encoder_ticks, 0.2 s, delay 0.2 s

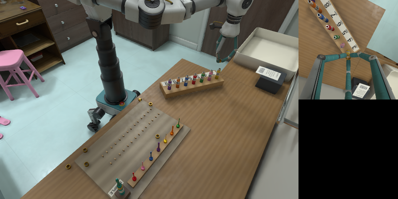R joints 77 -4 -72 52 68 -96 -18, 693 75 167, -1 0 -100, 34 94 -1, 12, tips 0 -12 198, 10 6 199, -12 7 199. Torso joints 395. Base. Camera 724 -790 724, -31 60 -74, 89 45 -1
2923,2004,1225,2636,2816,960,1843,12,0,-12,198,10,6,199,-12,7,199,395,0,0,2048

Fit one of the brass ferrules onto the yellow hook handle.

2935,1972,1221,2553,2810,989,1822,0,0,0,194,-7,-5,191,7,-3,191,395,0,0,2048
